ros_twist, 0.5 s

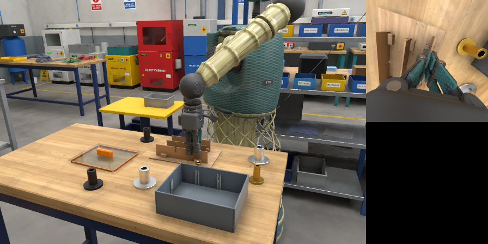R 611 -571 930, 0 0 -100, 76 -65 0, 2. Base. Camera 1485 -887 1362, -90 29 -33, 31 95 -2

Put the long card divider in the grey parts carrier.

twist: {linear: {x: 0.001, y: -0.002, z: 0.046}, angular: {x: 0.00, y: 0.00, z: 0.00}}
gripper: {position: 0.000}
cmd_vel: {linear: {x: 0.000, y: 0.000}, angular: {z: 0.000}}
